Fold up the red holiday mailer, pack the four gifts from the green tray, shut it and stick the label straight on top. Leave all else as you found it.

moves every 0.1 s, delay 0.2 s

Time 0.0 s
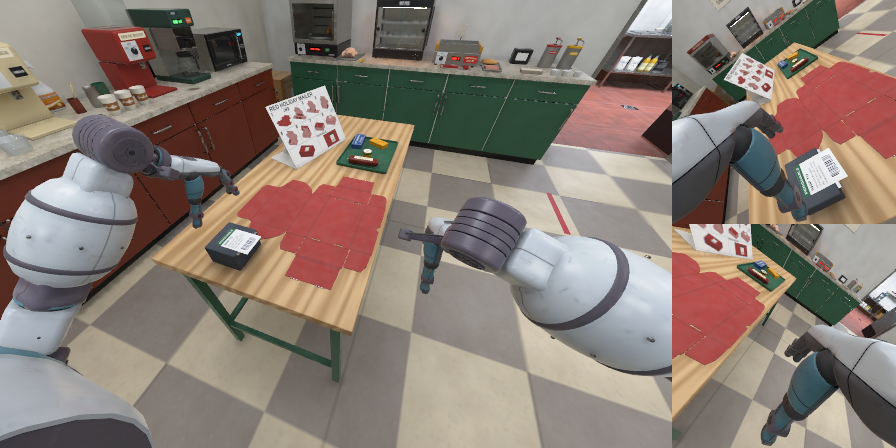C545 R555618333500600500533500594119t521486652i530630654m506630655e642591247 L418604372499600500466500406119t521513652i530370654m506370654e363619271 E520545

hold
R500496500e495507498 L500496500e496493499
R500487501501500500500e487514495 L500487501501500500500e489479497
R500476501e480514492 L500476501e485465496
R500469500501500499500e477509491 L500469500501500499500e484458496
R500468500501500499500e476503492 L500467499501500499500e486458496
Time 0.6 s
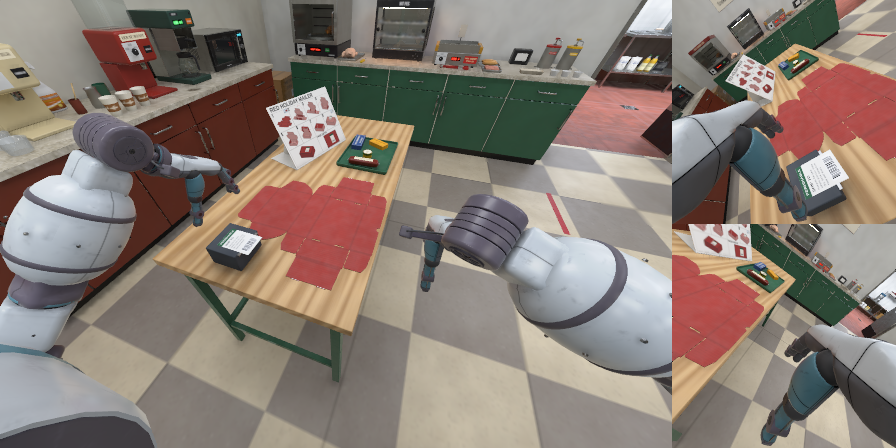C545 R556617335499600501533500594119t521486652i530630654m506630655e638599247 L419603374499600501466501406119t521513652i530370654m506370654e360616272 E520545

R500473500e479499491 L500473499e490463495
R500477500e480495489 L500477500e492466495
R500481500e479496487 L500481500e493467494
R500488499499500500500e477499484 L500487500499500500500e492468492
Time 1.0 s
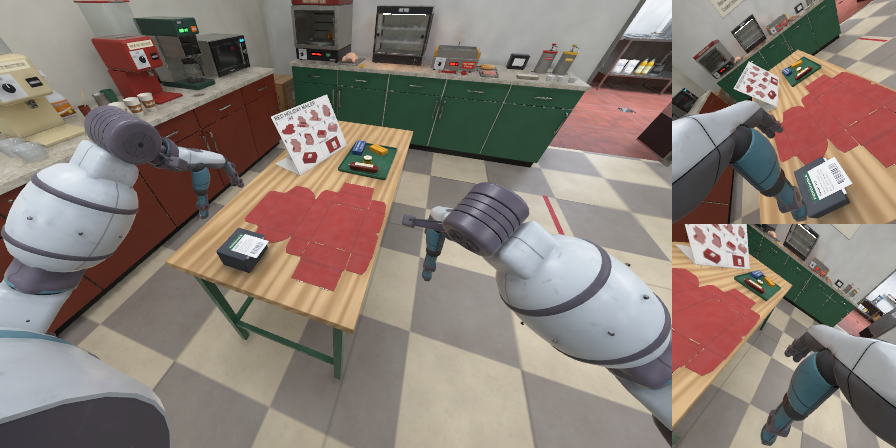C545 R559616342500600501533499594119t521486652i530630654m506630655e632610249 L421602380500600502466502406119t521513652i530370654m506370654e358612277 E520545

R499499498498500500500e476506482 L500498499498500500500e493474491
R499506498e482511488 L500505499e494485493
Re491510495 Le497496497
hold
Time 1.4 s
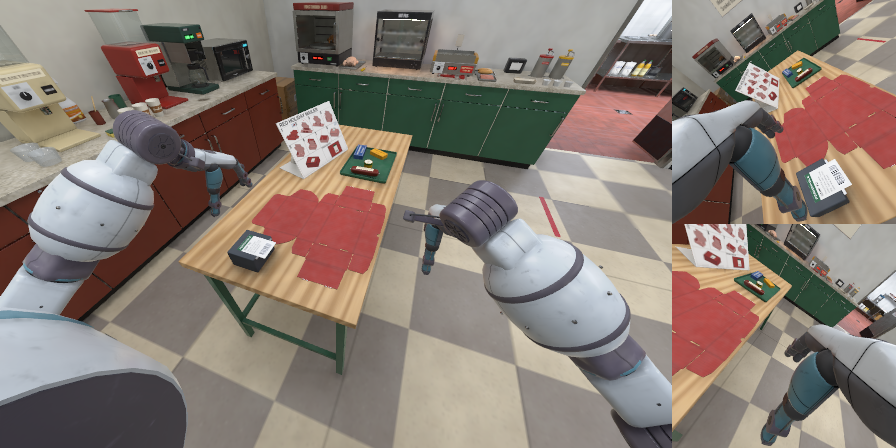C545 R561623349499600500533501594119t521486652i530630654m506630655e626620251 L423609387500600500466500406119t521513652i530370654m506370654e357610281 E520545

L500495501501500500500
L500497500
R501499499 L501499499
R504496500502500500500 L507498500501500500500
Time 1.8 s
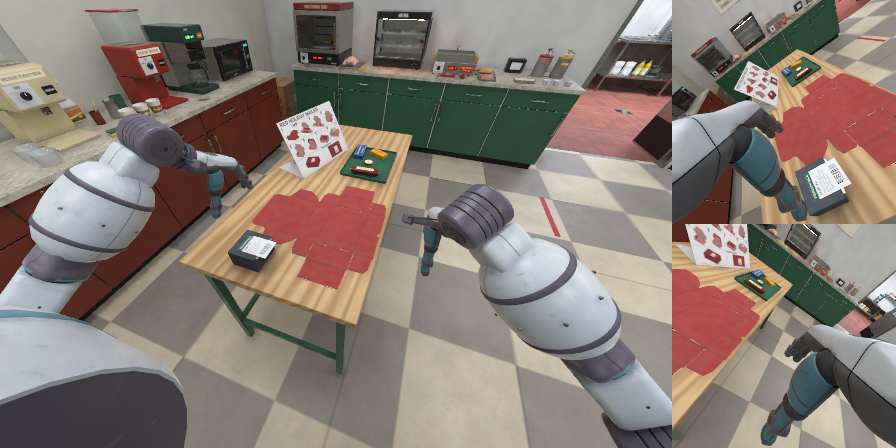C545 R561623348500600500533500594119t521486652i530630654m506630655e625621250 L423609386500600500466500406119t521513652i530370654m506370654e357610280 E520545

R510492502504499499500 L516496501503501499500
R519486505507498498500 L530494502505502498500
R528480507509497497500 L543492503507503497500
R535475508512496497500 L552490503508503496500
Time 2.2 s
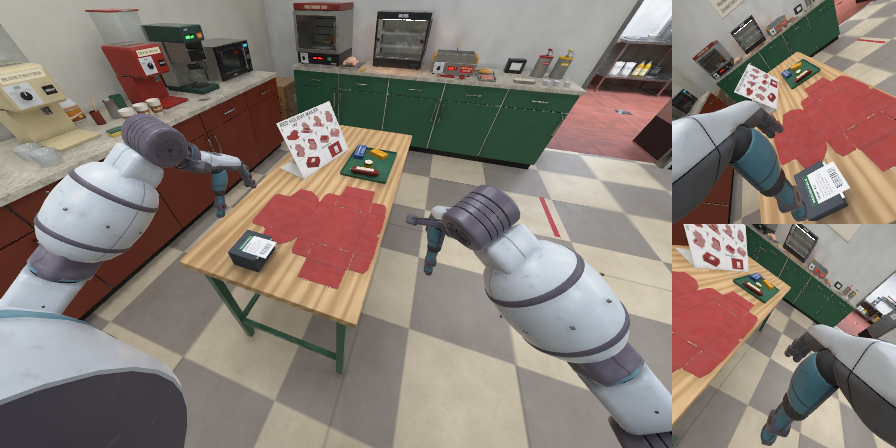C545 R565620349501600505532495595119t521486652i530630654m506630655e628620247 L429608387501600504465504406119t521513652i530370654m506370654e359611282 E520545

R538473508514495497500 L556490503509503495500e524516518
R540472509515495497500 L557490503510503495500e528518519
R541471509515495496500 L557490503510504495500e530519519
R541472509515495496500 L557490504510504495500
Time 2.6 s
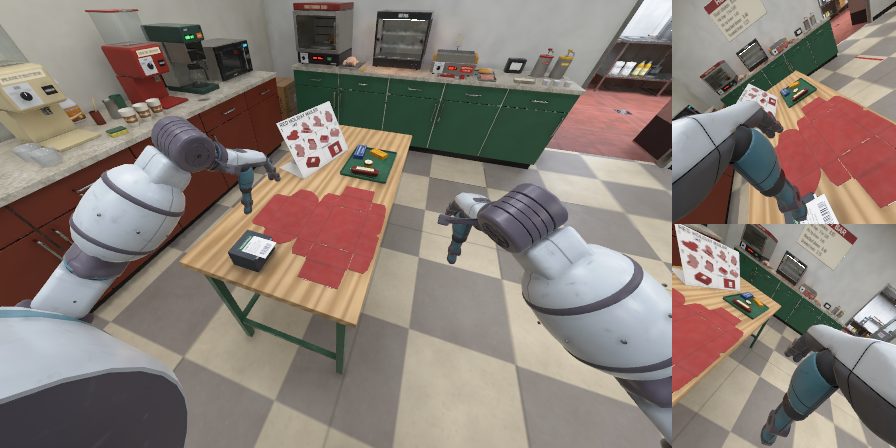C545 R579610353505597522526477594119t521486652i530630654m506630655e637614237 L451604389507599515462517409119t521513652i530370654m506370654e367616290 E520545

R540473509515496497500 L557490504510504495500
R536476509514496497500e518485468 L557490504510504495500
R531479508512497497500 L557490503509504495500
R522485505509497498500 L557490504509503495500
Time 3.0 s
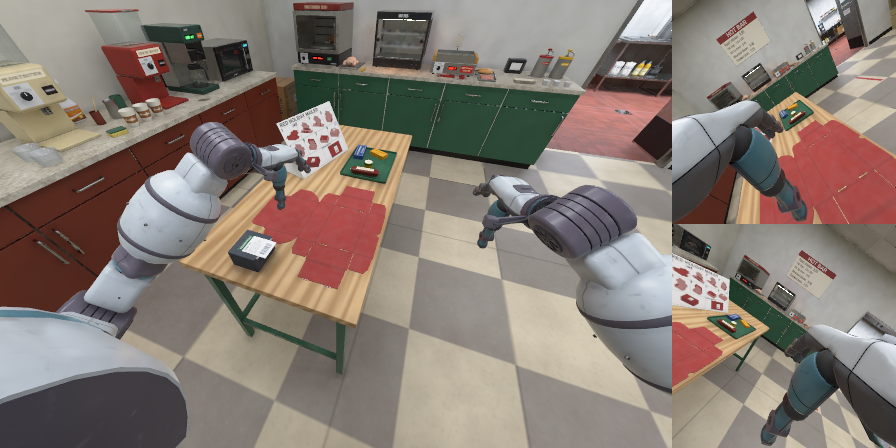C545 R595599358508591541518458589119t521486652i530630654m506630655e646608224 L474600391514595528459531414119t521513652i530370654m506370654e380623298 E520545

R513491503506498499500 L556491504509503495500
R506496502 L553492504509503495500
R502498501 L547492503509503496500
L534494502507502497500
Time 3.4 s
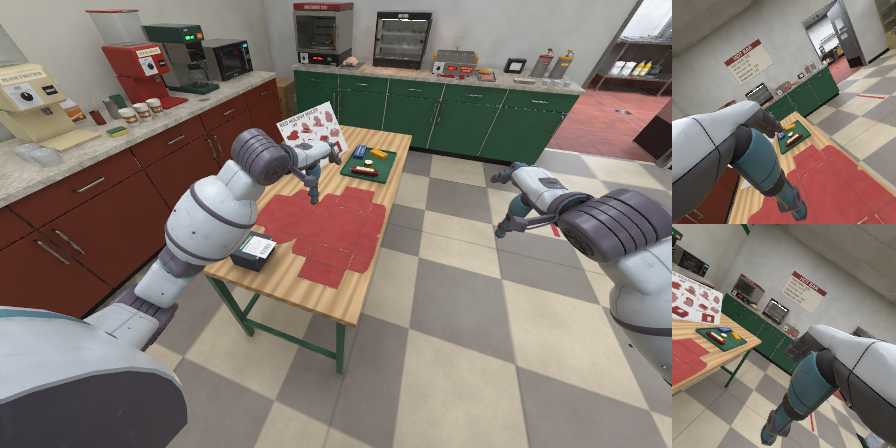C545 R601595360509587549515450585119t521486652i530630654m506630655e648605219 L497596393521590538457544421119t521514652i530370654m506370654e396629305 E520545

L521496501504502498500
L509498500
hold
hold
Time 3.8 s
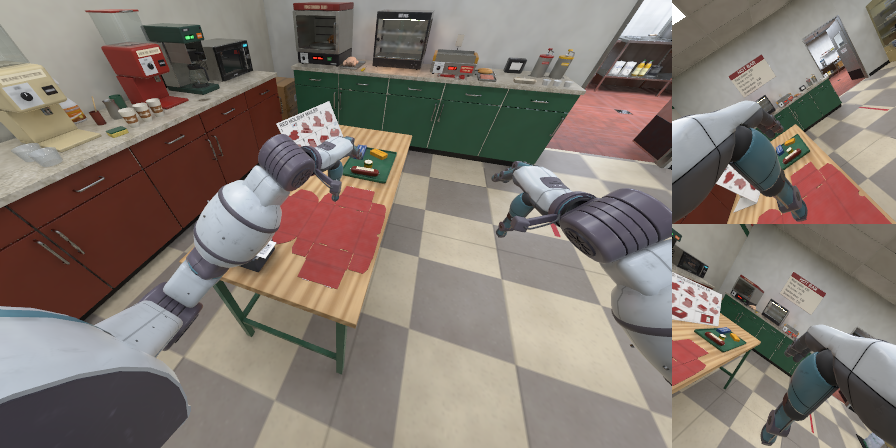C545 R602595360509587549515450585119t521486652i530630654m506630655e648605219 L507595394524587543457550425119t521514652i530370654m506370654e404632307 E520545

hold
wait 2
B501498501
B501497503
B502495505
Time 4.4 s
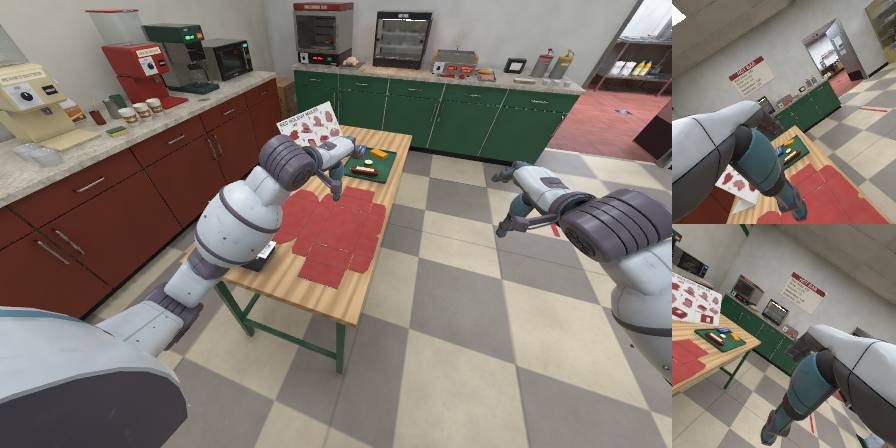C545 R602595360509587549515450585119t521486652i530630654m506630655e649605219 L507595394524587543457550425119t521514652i530370654m506370654e404632307 E520545

B502494506
B503492508
B503490509
B504488511
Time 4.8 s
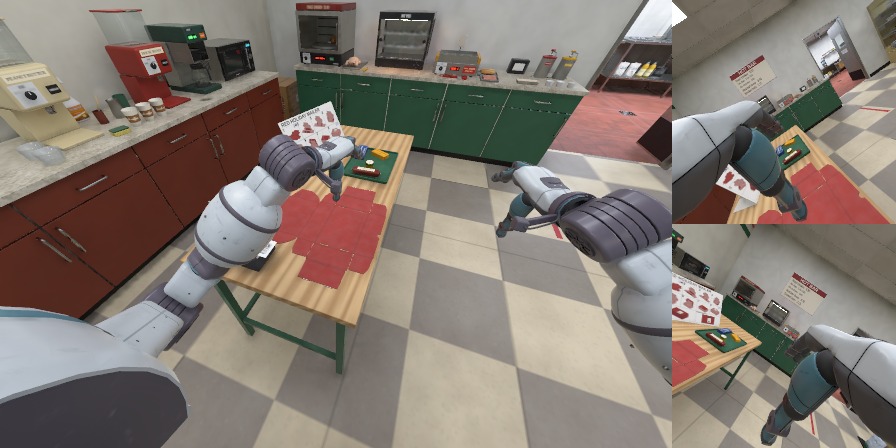C545 R602595360509587549515450585119t521486652i530630654m506630655e649605219 L507595394525587543457550425119t521514652i530370654m506370654e404632306 E520545

B505487512
B505485514
B506484515
B506482517
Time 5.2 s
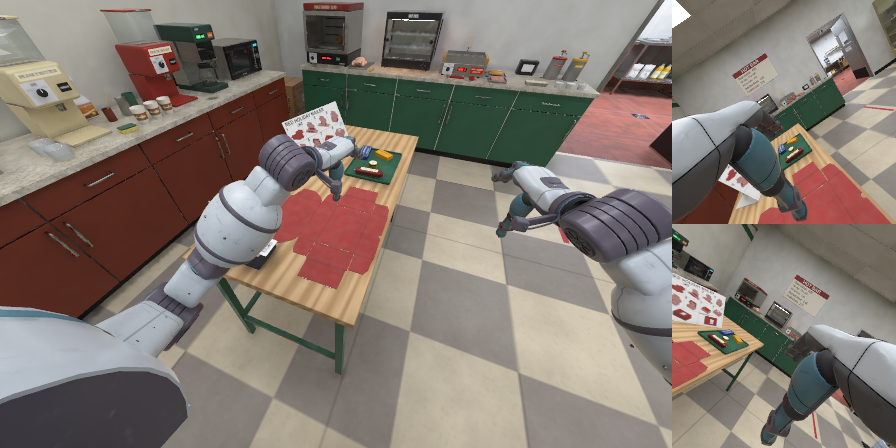C545 R602595360509587549515450585119t521486652i530630654m506630655e649605220 L507595394525587543457550425119t521514652i530370654m506370654e404632306 E520545

B507481518
B507479520
B508478521
B509476522
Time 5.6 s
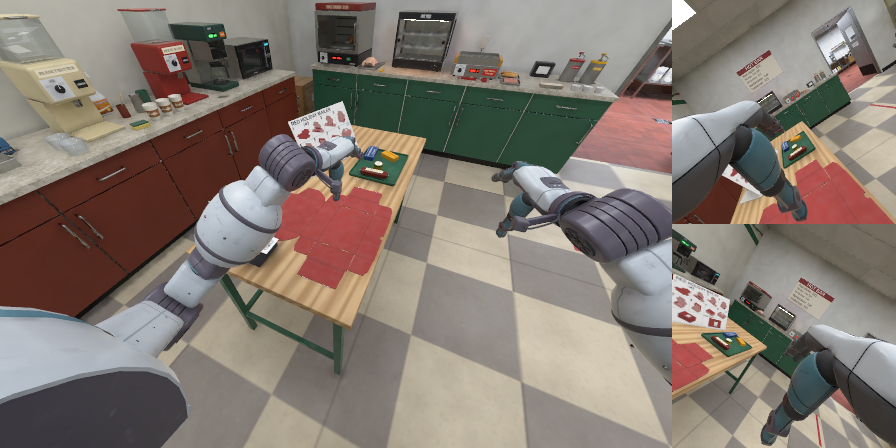C545 R602595360509587549515450585119t521486652i530630654m506630655e650605220 L507595394525587543457550425119t521514652i530370654m506370654e405632306 E520545

B509475523
B510474525
B510473526
B511471527
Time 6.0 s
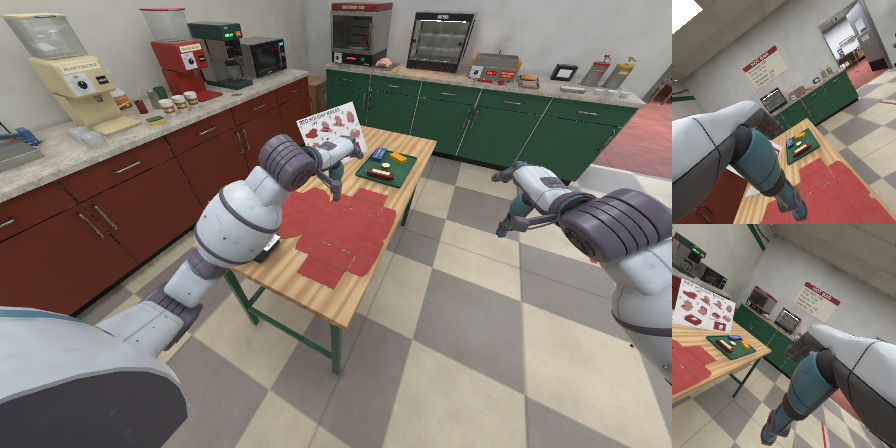C545 R602595360509587549515450585119t521486652i530630654m506630655e650605220 L507595394525587543457550425119t521514652i530370654m506370654e405632306 E520545

B511469528
B512468530
B512467531
B513467532
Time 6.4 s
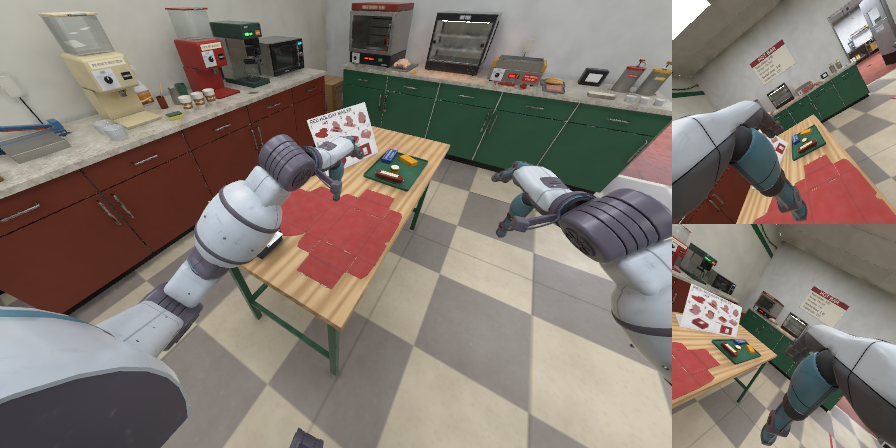C545 R602595360509587549515450585119t521486652i530630654m506630655e650605220 L507595394525587543457550425119t521514652i530370654m506370654e405632306 E520545

B513466533
B513465534
B513463534
B514462535
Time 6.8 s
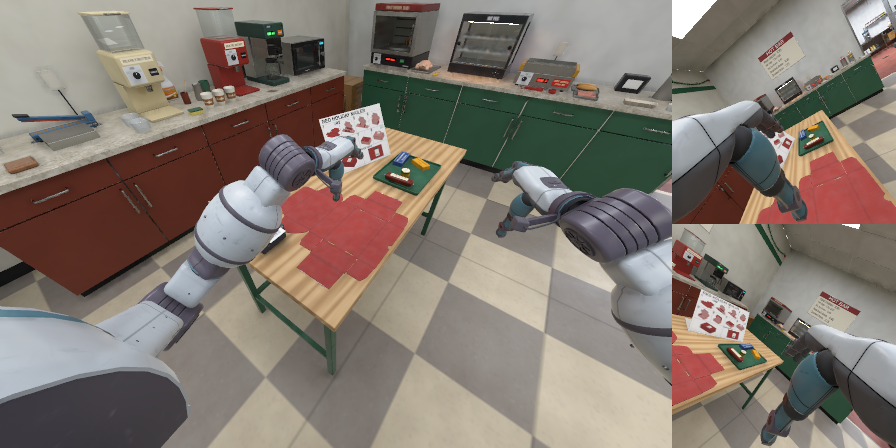C545 R602595360509587549515450585119t521486652i530630654m506630655e650605221 L507595394525587543457550425119t521514652i530370654m506370654e405632305 E520545

B515461536
B515461537
B515460538
B515460539
